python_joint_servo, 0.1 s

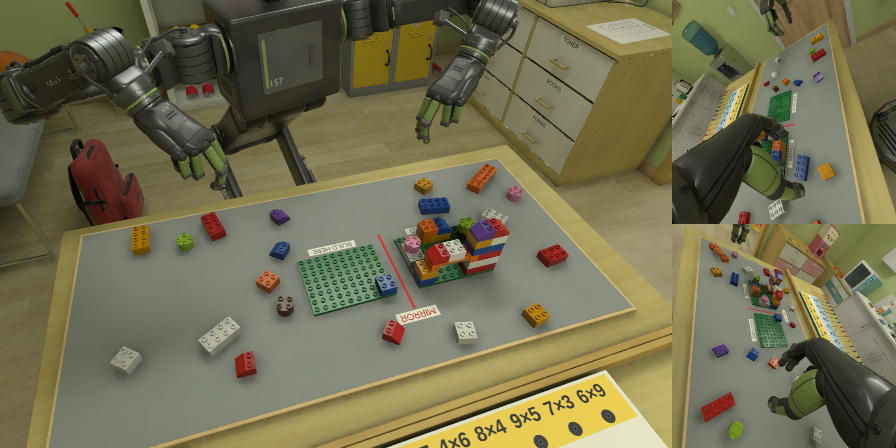R joints 90 88 -61 119 106 -79 0, 372 -327 208, -1 0 -100, 82 58 -1, 48, tips 15 16 125, 24 78 125, 7 78 125, -10 40 66, -21 39 59. L joints 108 52 -92 101 120 -67 -29, 453 141 192, 2 0 -100, -22 98 0, 77, tips 15 0 124, 24 -90 126, 6 -94 125, -10 -40 66, -21 -39 60. Torso joints 306. Base. Camera 975 -443 673, -59 38 -71, 54 84 1
right.servo_j([1.572, 1.530, -1.060, 2.085, 1.844, -1.371, 0.005])
right.gripper.move(0.048)
right.move_thumb(0.015, 0.016, 0.125)
right.move_index(0.024, 0.078, 0.125)
right.move_middle(0.007, 0.078, 0.125)
right.move_ring(-0.010, 0.040, 0.066)
right.move_little(-0.021, 0.039, 0.059)
left.servo_j([1.892, 0.900, -1.601, 1.760, 2.099, -1.167, -0.513])
left.gripper.move(0.077)
left.move_thumb(0.015, 0.000, 0.124)
left.move_index(0.024, -0.090, 0.126)
left.move_middle(0.006, -0.094, 0.125)
left.move_ring(-0.010, -0.040, 0.066)
left.move_little(-0.021, -0.039, 0.060)
torso.move(0.306)
base.move(0.000, 0.000, 0.000)

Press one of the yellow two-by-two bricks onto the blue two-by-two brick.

right.servo_j([1.573, 1.529, -1.059, 2.084, 1.845, -1.373, 0.006])
left.servo_j([1.833, 0.921, -1.655, 1.806, 2.050, -1.073, -0.535])
left.gripper.move(0.056)
left.move_thumb(0.015, -0.013, 0.124)
left.move_index(0.024, -0.079, 0.126)
left.move_middle(0.006, -0.082, 0.125)
left.move_ring(-0.010, -0.041, 0.067)
